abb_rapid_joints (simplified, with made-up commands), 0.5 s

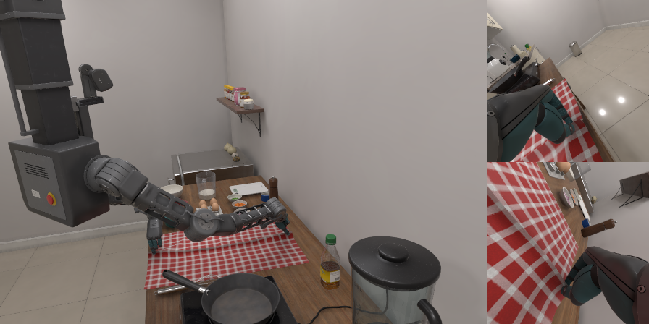R joints 31 39 -10 52 65 -46 -82, 661 -553 33, 34 -36 -87, 72 69 0, 0, tips 16 41 122, 16 55 124, 6 45 63, -10 43 55. L joints 42 12 -81 99 76 -73 -59, 247 -123 37, -2 -2 -100, 72 69 -3, 0, tips 15 -40 123, 17 -54 124, 7 -45 63, -10 -43 56. Torso joints 391. Base. Camera -614 -1200 827, 79 54 -30, 55 -83 -5
T_ROB_R: MoveAbsJ [31.4,38.8,-9.8,52.0,65.1,-46.3,-82.1], v10, fine, tool0;
T_ROB_R: g_MoveTo 0.0;
T_ROB_R: Set_thumb [15.6,41.2,122.1];
T_ROB_R: Set_index [16.4,54.9,123.8];
T_ROB_R: Set_middle [6.4,45.0,62.8];
T_ROB_R: Set_ring [-10.0,43.0,55.4];
T_ROB_L: MoveAbsJ [42.0,12.1,-80.5,98.9,76.0,-72.7,-59.4], v10, fine, tool0;
T_ROB_L: g_MoveTo 0.0;
T_ROB_L: Set_thumb [15.5,-40.0,122.7];
T_ROB_L: Set_index [16.6,-53.6,123.8];
T_ROB_L: Set_middle [6.7,-44.9,62.8];
T_ROB_L: Set_ring [-10.1,-42.7,56.2];
Set_torso [390.7];
Set_base [0.0,0.0,0.0];

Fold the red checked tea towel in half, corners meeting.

T_ROB_R: MoveAbsJ [31.4,39.0,-10.0,52.3,64.7,-46.6,-81.6], v10, fine, tool0;
T_ROB_R: Set_thumb [16.4,54.0,118.0];
T_ROB_R: Set_index [18.2,41.3,118.5];
T_ROB_R: Set_middle [6.4,45.7,62.1];
T_ROB_R: Set_ring [-10.0,43.7,55.8];
T_ROB_L: MoveAbsJ [42.0,12.2,-80.4,99.2,76.1,-72.9,-59.2], v10, fine, tool0;
T_ROB_L: Set_thumb [19.5,-71.1,106.7];
T_ROB_L: Set_index [22.6,-24.6,106.8];
T_ROB_L: Set_middle [6.7,-45.0,63.1];
T_ROB_L: Set_ring [-10.1,-42.0,56.1];
